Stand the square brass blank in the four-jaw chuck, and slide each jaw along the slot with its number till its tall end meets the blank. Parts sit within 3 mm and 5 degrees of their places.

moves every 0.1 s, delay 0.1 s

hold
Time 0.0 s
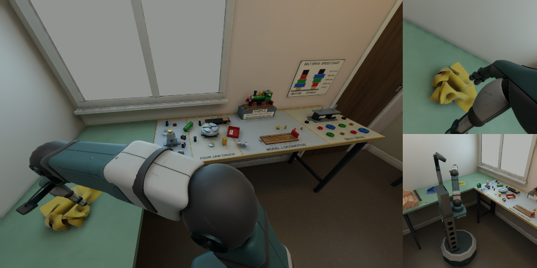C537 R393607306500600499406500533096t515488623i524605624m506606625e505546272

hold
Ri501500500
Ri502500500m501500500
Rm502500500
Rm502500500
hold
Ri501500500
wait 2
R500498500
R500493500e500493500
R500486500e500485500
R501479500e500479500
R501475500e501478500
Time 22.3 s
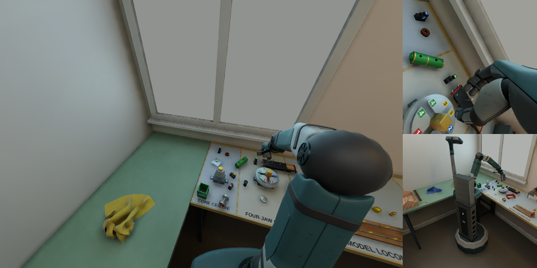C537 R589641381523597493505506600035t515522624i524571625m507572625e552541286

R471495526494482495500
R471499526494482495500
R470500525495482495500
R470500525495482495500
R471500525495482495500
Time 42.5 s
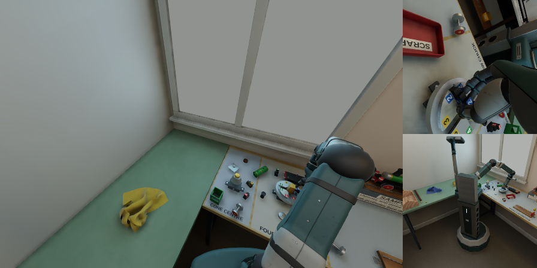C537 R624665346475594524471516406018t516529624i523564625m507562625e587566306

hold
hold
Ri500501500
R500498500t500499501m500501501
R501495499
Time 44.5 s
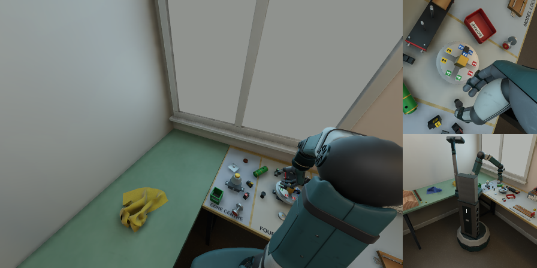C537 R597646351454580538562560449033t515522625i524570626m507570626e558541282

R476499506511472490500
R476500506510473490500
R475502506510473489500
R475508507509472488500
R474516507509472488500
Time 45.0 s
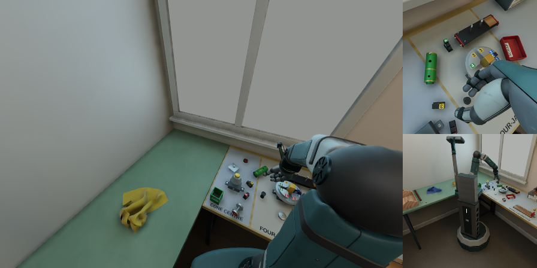C537 R585647353451582530585553494033t515522625i524570626m507570626e549538273

R475524507508474488500
R477529506508477489500
R482527504506483491500
R488520503504489494500
R493511502503494497500
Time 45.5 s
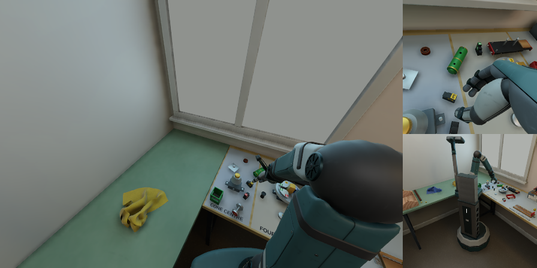C538 R574660356458588521586531541033t515522625i524570626m507570626e549538276

R497504501501498499500
hold
R500500500500500500500
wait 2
R500504504
R500509509500499500500
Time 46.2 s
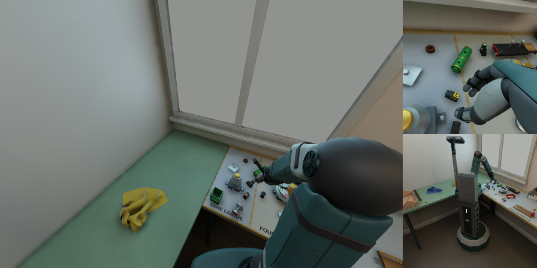C537 R572662356459589521585529544033t515522625i524570626m507570626e549539279

R500516516500497499500
R501521520499496499500
R501525518499496499500
R500526512
R500523506
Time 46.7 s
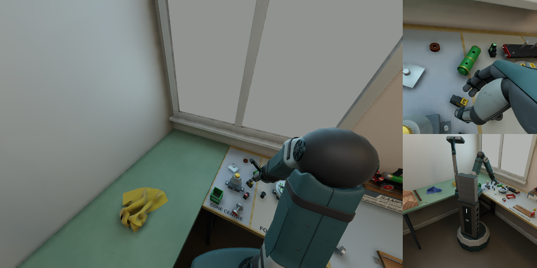C537 R573669363459589518583529548033t515522625i524570626m507570626e554543291

R500519502
R500513500
R500507499
hold
hold
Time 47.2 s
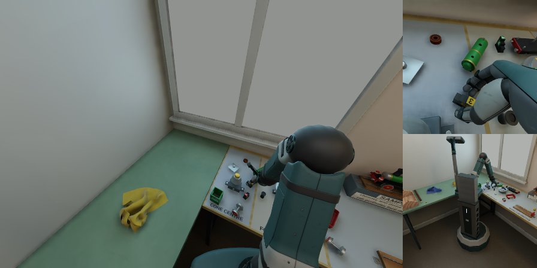C538 R572679365459589518583528549033t515522625i524570626m507570626e557548299

R501500500
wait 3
Rt500507500i500493500m499494500
hold
Rt500507500i500493500m500494500
Rt500506499i500493499m500494499
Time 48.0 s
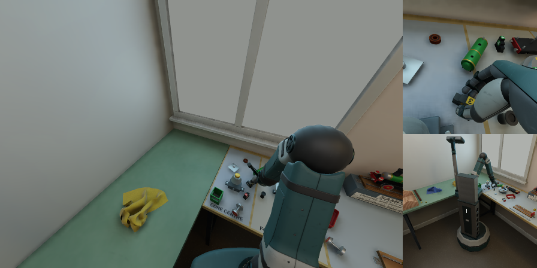C537 R573679365459589518583528549022t515528625i524565626m506565626e557548300

Rt500505500i500493500m500494500
Rt500505500i500494500m500494500
Rt500499500m500497500
Rt500507497i499497498m500498498
Rt501515495i499495497m500495497
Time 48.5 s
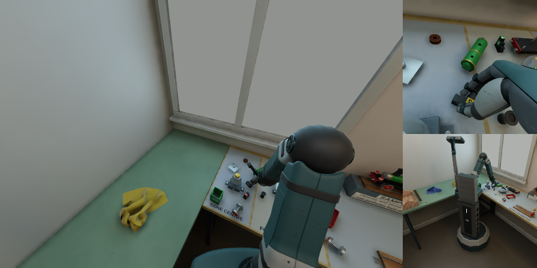C537 R573679365459589518583528549013t515530625i524558626m506559626e557548300

Rt502521493i499493497m499493496
Rt502518494i499492497m499492496
Rt502517494i498490497m499491496
hold
hold
R499497500i498490496
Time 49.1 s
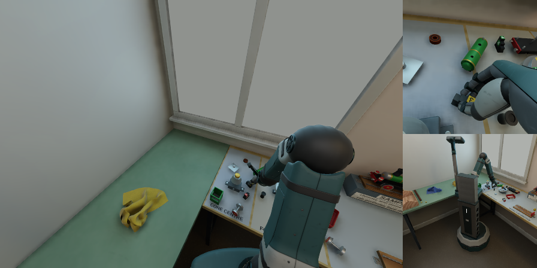C537 R573679365459589518583528549009t515534624i524558626m506559625e557548300

R499493500
R500485500
R500478500
R500468500
R500461500
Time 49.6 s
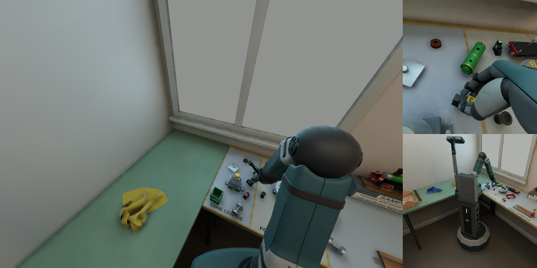C538 R573674365459589518583528549009t515534624i523558625m506559625e555545295

R500454500
R501451500
R508453499500501500500
R516461498500503499500
R529474495501506499500
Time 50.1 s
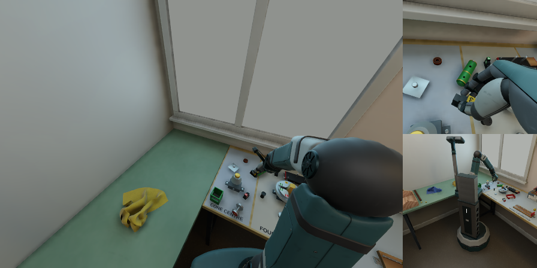C537 R574650365459589518583528548009t515534624i523558625m506559625e548538277

R541486492501509499500
R549494488501511499500
R553498485501511498500
R554500481500511498500
R555501478500512498500
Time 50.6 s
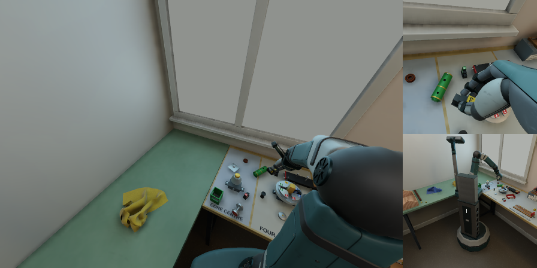C537 R595642361465590526590525535009t515534624i523558625m506559625e550538273

R554501475501512498500
R553500472501512498500
R551500469500511498500
R550501467500511498500
R548501464500511497500
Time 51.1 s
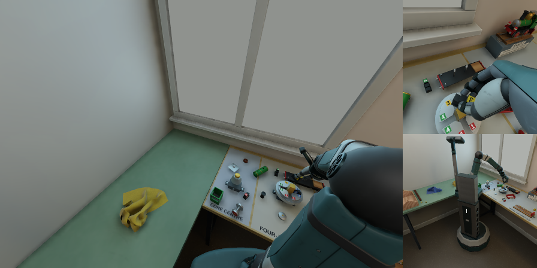C537 R622642349474591533596523515009t515534624i523558625m506559625e556539274

R546500461500511497500
R544501459500511498500
R542501458500511498500
R540501456500511498500
R538500453499511498500
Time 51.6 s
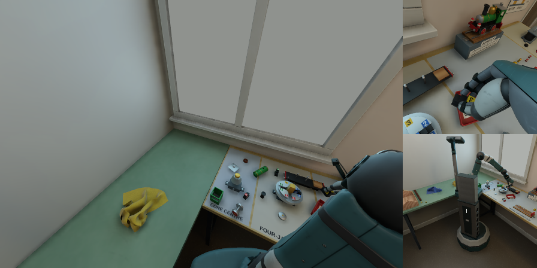C537 R643643332483591537598520497009t515534624i523558625m506559625e562540272

R536501451499511498500
R533502451499511498500
R528508455499509498500
R522516462499508498500
R515529474500505498500
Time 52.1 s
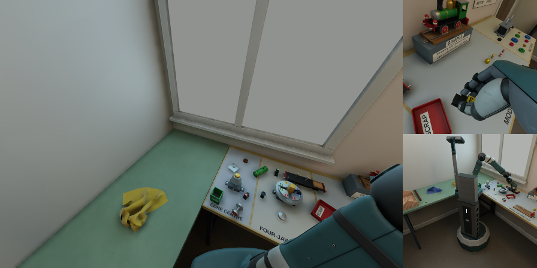C537 R663644307494592539596516476009t515534624i523558625m506559625e568541268

R509541483500503499500
R504545491
R501542496
R500531499t501516494i498489496
R499519499500500500500
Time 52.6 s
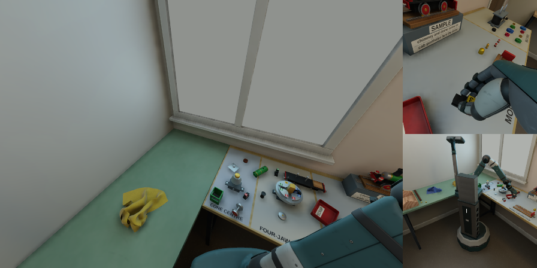C537 R667663300497592539595515471009t515534624i523558625m506559625e582547270

R499508499
hold
hold
R500505500500500499500
R500512500500500498500
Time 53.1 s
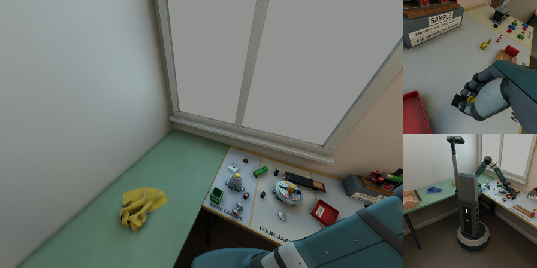C537 R667668299497592539595515471009t515534623i523558625m506559625e585549271

R500518500501500497500
R500521500501500497500
R500518500
R500512500
R500507500
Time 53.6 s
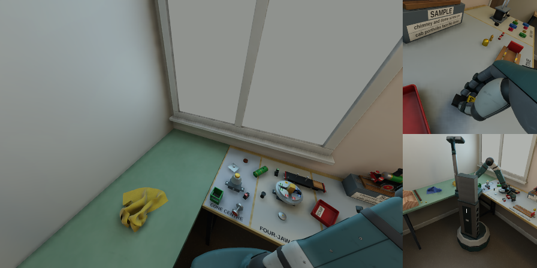C537 R667677299501592539595512471009t515534623i523558625m506559625e591553272

R500504500
hold
hold
hold
Rt500508498i499495498m500495498
Rt500501500i500499500m500499500
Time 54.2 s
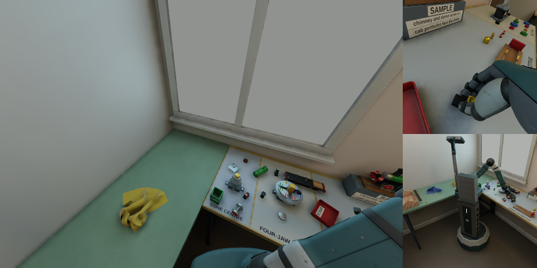C537 R667679300501592539595512471009t515534623i523558625m506559625e592555272

Rt500498500i500502500m500502500
Rt500496500i500504500m500504500
Rt500490500i500513500m500511500
Rt500489500i500512500
Rt500493500i500508500
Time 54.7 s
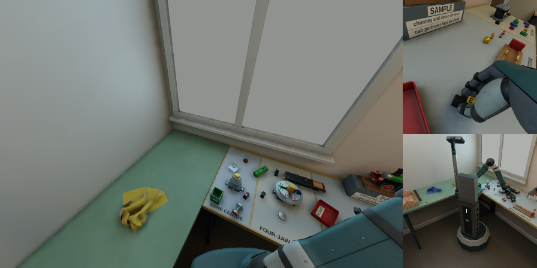C537 R667679300501592539595511471016t515531624i523561625m506562625e592554272

hold
hold
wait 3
R500497500
R500493500
R500485500
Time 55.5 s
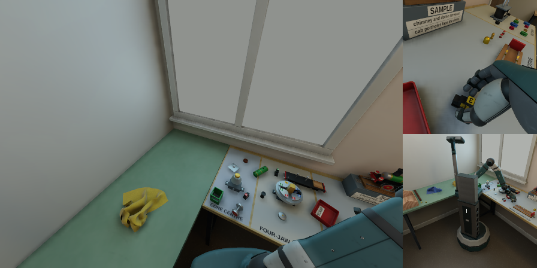C537 R667679300501592539595511471034t515522624i523571626m506571626e592554272

R500479501501501501500i500499500m500499500
R500472503502504503500t500501501
R500469505504506506500
R500467507505509509500
R499466508506511511500
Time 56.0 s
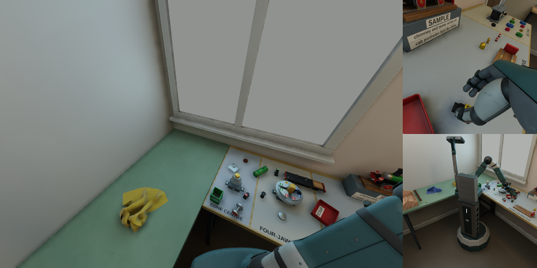C537 R667667301499591542593517467033t515523625i523570626m506570626e584549271

R499465510506513512500
R500466510505513512500
R500468511505514512500
R500470511504514512500
R499477511503514512500
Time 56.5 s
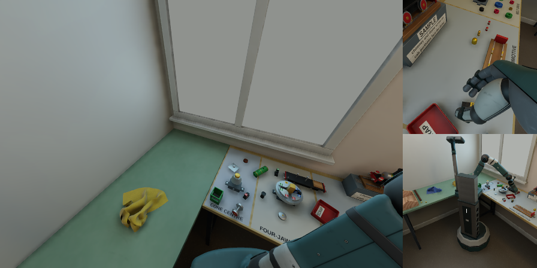C537 R667649306492585552577539450032t515523625i523570626m506570626e576545270

R499484511503514511500
R499492512502515511500
R499497512501515512500
R499500512501515511500
R499501511500515511500
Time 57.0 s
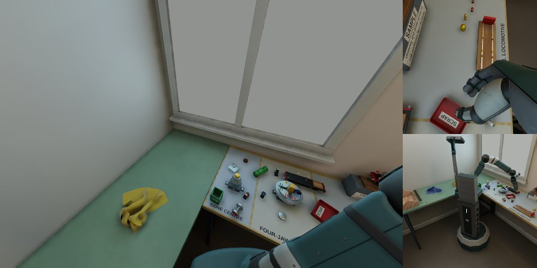C537 R666641312489580559551555434032t515523625i523570626m506570626e578546272

R499500511499514510500
R499500509499512508500
R500500507499508505500
R500500504499505503500
R500500502
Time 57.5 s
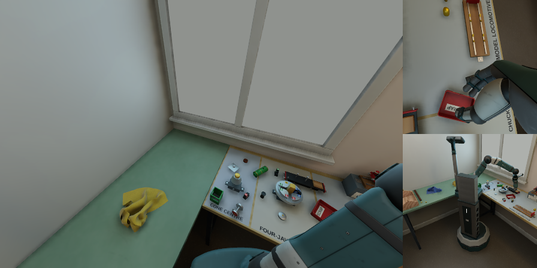C538 R666641316491579561527561425032t515523625i523570626m506570626e583549276

hold
hold
hold
B500500505
B500500513
B500500524
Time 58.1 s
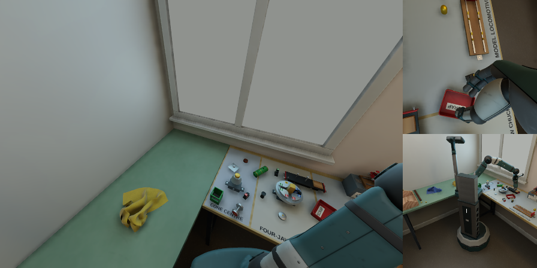C537 R666641317491579561523561424032t515523625i523570626m506570626e584549276

R499500501 B500500533
B500500542
B500500550
B500500558
B500500564
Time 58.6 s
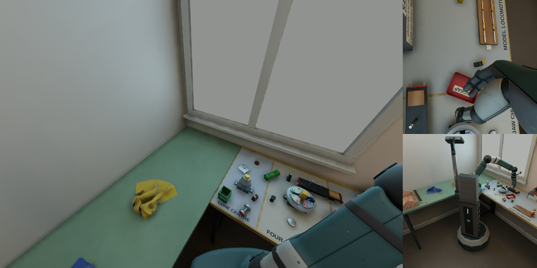C537 R666641318491579561523561424032t515523625i523570626m506570626e583549277

R499500501 B500500570
B500500574
B500500579
B500500581
B500500583
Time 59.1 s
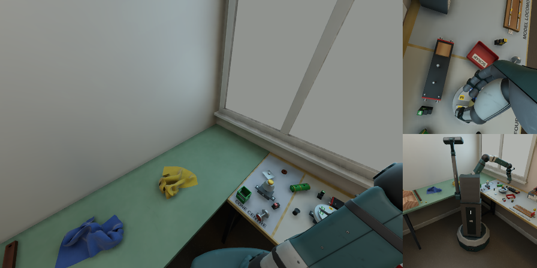C537 R665641318491579561523561424032t515523625i523570626m506570626e583549277

B500500584
B500500583
B500500581
B500500578
B501500574
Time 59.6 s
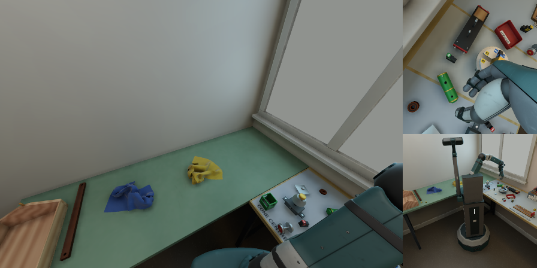C537 R666641318491579561523561424032t515523625i523570626m506570626e582549278

B501500568
B500500562
B500500555
R500499499 B500500546
B500500538
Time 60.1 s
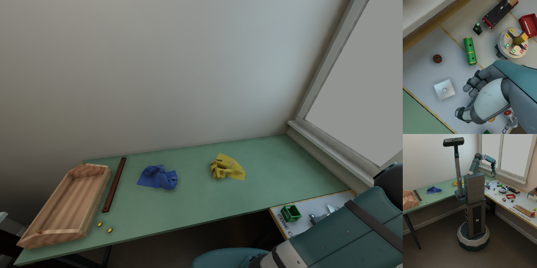C537 R666641318491579561523561424032t515523625i523570626m506570626e583549277

R501500500 B500500529
R501500499 B500500520
B500500511
R500500499 B497500503
B489500500
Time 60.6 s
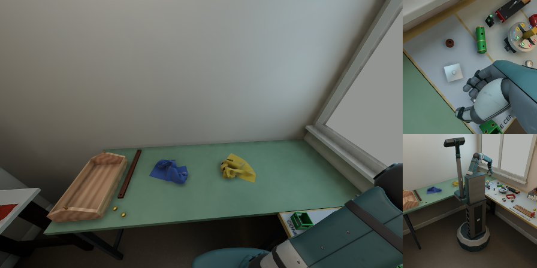C538 R666641317491579561523561424032t515523625i523570626m506570626e584549276

B478500499
B467500500
B457500500
B449500501
B442500501
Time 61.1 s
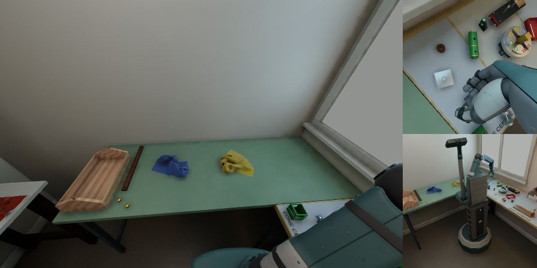C538 R666641317491579560523561424032t515523625i523570626m506570626e583549276

B437500502
B432500502
B431500502
B432500502
B434500502
